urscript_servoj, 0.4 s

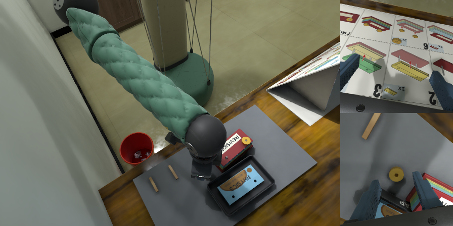R joints 37 32 -39 63 46 -82 -35, 869 -418 53, 0 0 -100, -75 66 0, 50. L joints 47 35 -55 93 55 -97 45, 806 193 246, 0 0 -100, 0 100 0, 110. Torso joints 930. Base. Camera 1020 -542 654, -51 20 -84, 50 86 -10
servoj([0.6438, 0.5597, -0.6816, 1.1025, 0.7954, -1.4341, -0.6077]) # right
rq_move(138) # right
servoj([0.8172, 0.6042, -0.9615, 1.6217, 0.9679, -1.6939, 0.7874]) # left
rq_move(0) # left
set_torso([0.930])
set_base([0.000, 0.000, 0.0000])

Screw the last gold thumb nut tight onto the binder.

servoj([0.6466, 0.5659, -0.7049, 1.0989, 0.8059, -1.4118, -0.7306]) # right
rq_move(152) # right
set_base([0.000, 0.000, 0.0001])
